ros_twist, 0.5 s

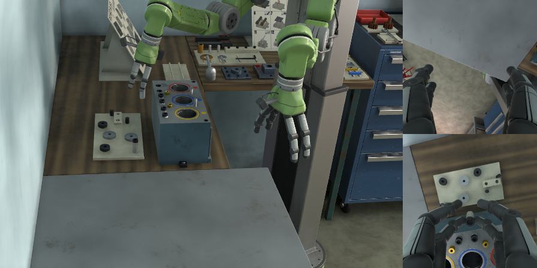R 514 -122 200, 22 -13 -97, -55 -84 -1, 26, tips 18 -21 147, 18 21 146, -18 15 148, -18 -15 148. L 417 480 291, 0 0 -100, 0 -100 0, 126, tips 18 74 147, 18 -74 147, -18 -74 147, -18 74 147. Base. Camera 1255 1392 1017, -47 -72 -51, -85 52 6

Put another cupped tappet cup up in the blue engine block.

right_twist: {linear: {x: -0.130, y: -0.034, z: 0.009}, angular: {x: 0.00, y: 0.01, z: -0.01}}
right_gripper: {position: 0.026}
right_thumb: {thumb_x: 0.000, thumb_y: 0.000, thumb_z: 0.000}
right_index: {index_x: 0.000, index_y: 0.000, index_z: 0.000}
right_middle: {middle_x: 0.000, middle_y: 0.000, middle_z: 0.000}
right_ring: {ring_x: 0.000, ring_y: 0.000, ring_z: 0.000}
left_twist: {linear: {x: -0.001, y: -0.001, z: 0.001}, angular: {x: 0.00, y: 0.00, z: 0.00}}
left_gripper: {position: 0.126}
left_thumb: {thumb_x: 0.000, thumb_y: 0.000, thumb_z: 0.000}
left_index: {index_x: 0.000, index_y: 0.000, index_z: 0.000}
left_middle: {middle_x: 0.000, middle_y: 0.000, middle_z: 0.000}
left_ring: {ring_x: 0.000, ring_y: 0.000, ring_z: 0.000}
cmd_vel: {linear: {x: 0.000, y: 0.000}, angular: {z: 0.000}}
